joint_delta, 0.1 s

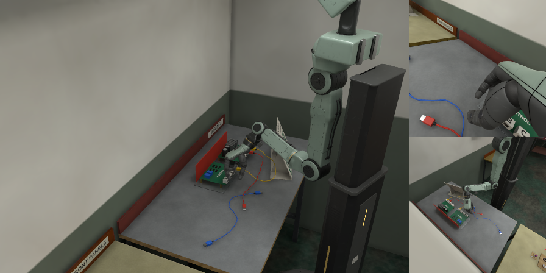R joints 2 -7 111 40 -91 -37, 422 142 112, -25 23 -94, 67 74 0, 17, tips 20 31 149, 20 82 150, 8 52 90, -13 48 79. Torso joints 765. Base. Camera -716 1316 1221, 67 -57 -48, -66 -75 -1

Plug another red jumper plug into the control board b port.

R501494508500500500501t501500500i500499499m500500500r500500500 B489500500
